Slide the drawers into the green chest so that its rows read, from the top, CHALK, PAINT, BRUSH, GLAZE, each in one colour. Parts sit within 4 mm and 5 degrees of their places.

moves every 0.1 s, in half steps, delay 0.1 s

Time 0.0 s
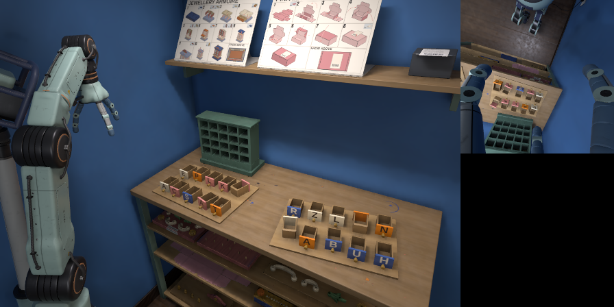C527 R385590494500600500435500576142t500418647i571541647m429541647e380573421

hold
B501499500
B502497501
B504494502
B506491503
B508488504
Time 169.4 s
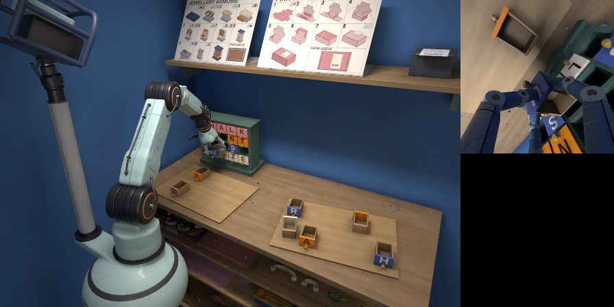C527 R471676600518595525552469579035t500490642i531513646m470512646e438574512

R515500524502500496500
R518500529
R520500528
R518500524
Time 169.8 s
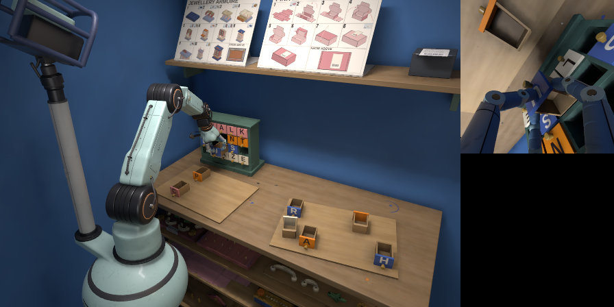C527 R474675606520594526552467579035t500490642i531513646m470512646e439579515

R509500516
hold
R500500500
hold
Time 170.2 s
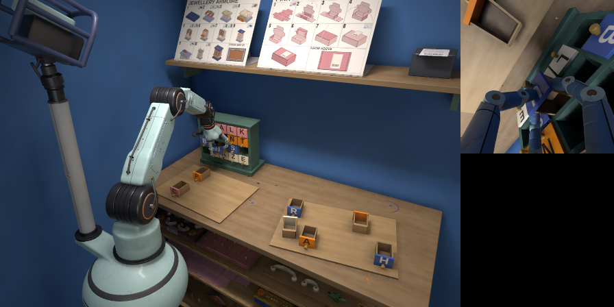C527 R476675608520594526552467579035t500490642i531513646m470512646e440580517

Rt500502499i481497494m518496494
Rt500501500i493499499m506499499
Rt500499500i501501500m499501500
Rt500497500i503502500m498502500
Rt500495500i504502500m496502500
Rt500472503i513510500m487510500
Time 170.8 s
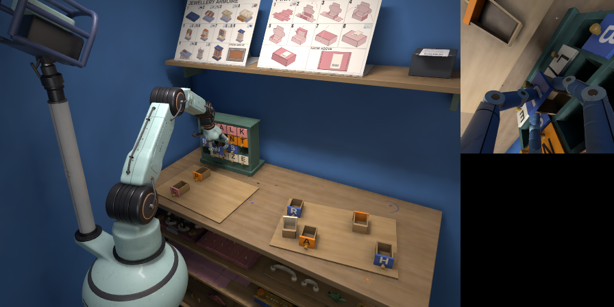C527 R476675608520594527552467579040t500488642i534514646m467514646e440580517

Rt500472504i511511500m489511500
Rt500477503i505507500m495507500
Rt500489501i497501500m503501500
Ri494498500m505500500
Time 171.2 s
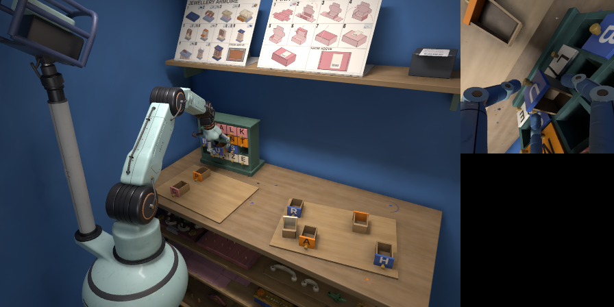C527 R476675608520594527552467579075t500460646i543524646m458522646e440580517

R499500498
R493500490
R486500481
R482498471
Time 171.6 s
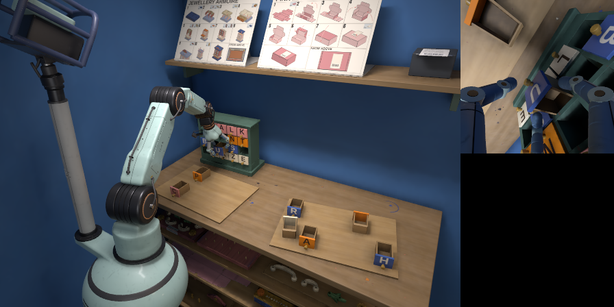C527 R475676607520594527552467579071t500457646i538522646m462522646e439578515

R480500465
R490506463503504500500
R507512463504506499500
R525516467504508499500
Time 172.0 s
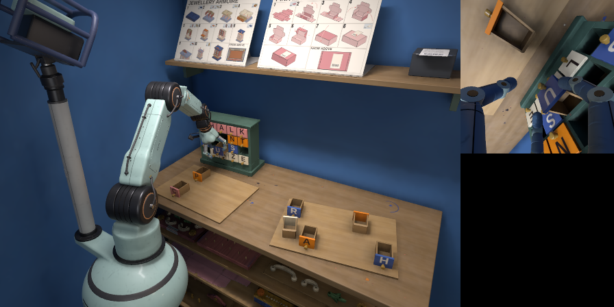C527 R472676599521594528553465577071t500457646i538522646m462522646e438573510

R534516478504508499500
R533504501
R526492523
R523494535
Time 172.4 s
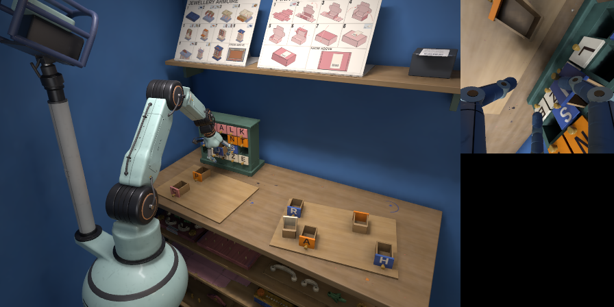C527 R479678597522593529556463574071t500457646i538522646m462522646e441574510

R523502538
R520504535
R517502527
R512502521
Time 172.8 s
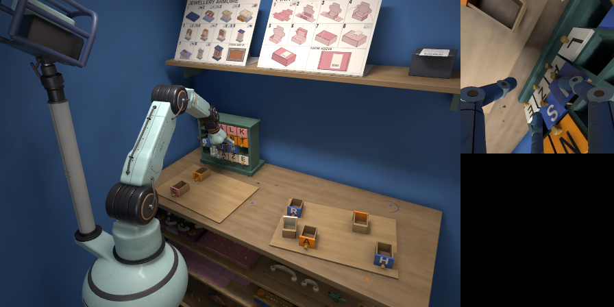C527 R483678605522593529556464575071t500457646i538522646m462522646e443580515

R508500514
hold
R502500503
hold
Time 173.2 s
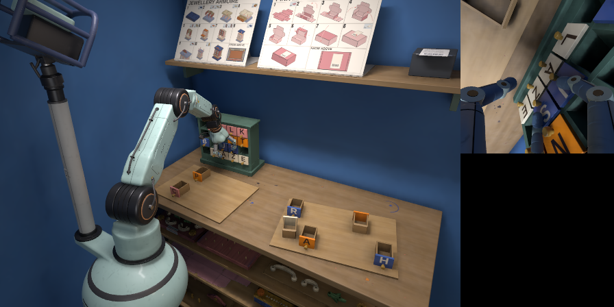C527 R485678607522593529556463575070t500457646i537519646m462522646e444581516

Ri501504500
R499500498i501504501
R489500485i501505501
R475500469500502500500
R443506452i500501500
